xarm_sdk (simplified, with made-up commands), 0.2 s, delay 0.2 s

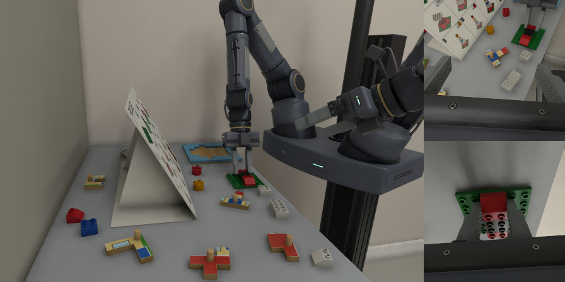R 348 -90 27, 13 31 -94, -94 35 -1, 31. L 409 203 237, 21 -82 -53, -97 -10 -24, 110. Base. Camera 916 560 367, -55 -79 -28, -83 56 4
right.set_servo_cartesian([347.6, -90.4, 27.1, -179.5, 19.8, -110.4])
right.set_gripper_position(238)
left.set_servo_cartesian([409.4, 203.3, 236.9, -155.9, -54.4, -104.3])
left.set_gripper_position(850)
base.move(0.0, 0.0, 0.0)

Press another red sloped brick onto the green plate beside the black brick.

right.set_servo_cartesian([347.0, -89.9, 28.6, -179.7, 19.8, -110.5])
right.set_gripper_position(331)
left.set_servo_cartesian([408.5, 203.2, 237.6, -155.8, -54.4, -104.5])
base.move(-0.1, 0.1, 0.0)
